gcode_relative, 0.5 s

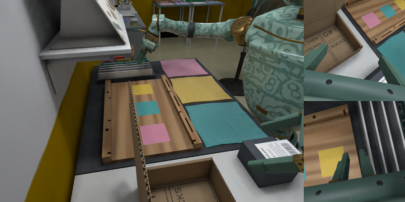R 568 -470 134, 48 -12 -87, -25 -97 0, 22. L 602 274 242, 35 -61 -71, -87 -50 1, 110. Base. Camera 904 413 522, -35 -75 -57, -90 43 -1

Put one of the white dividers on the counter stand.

M100 (base) 18.4 5.9 0.0
